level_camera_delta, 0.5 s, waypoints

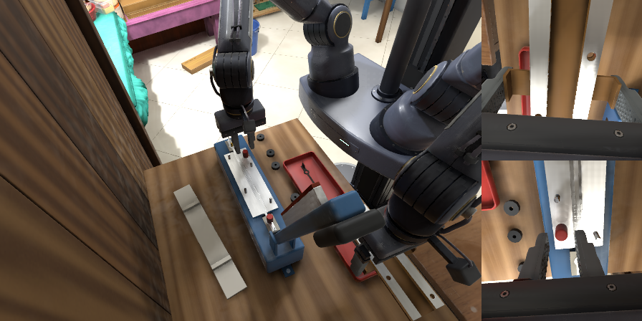R -46 548 512, 0 100 0, -94 0 -35, 28. L 208 542 206, 0 100 0, -94 0 -35, 103. Base. Camera 666, -8 76 64, 99 10 0

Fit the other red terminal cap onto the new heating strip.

R500522500500500500500 L500500500500500500490 B500500500
